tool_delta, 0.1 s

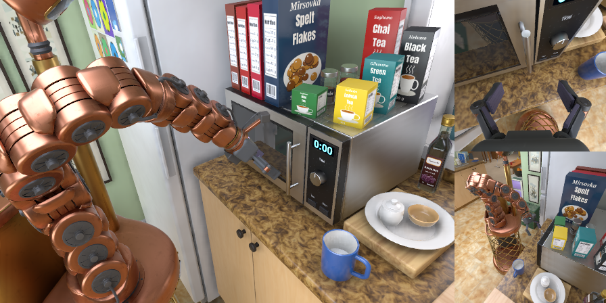R 71 476 698, 63 75 20, 31 0 -95, 96. Camera 657, -5 52 86, 100 9 0

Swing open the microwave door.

R505500507501501501460
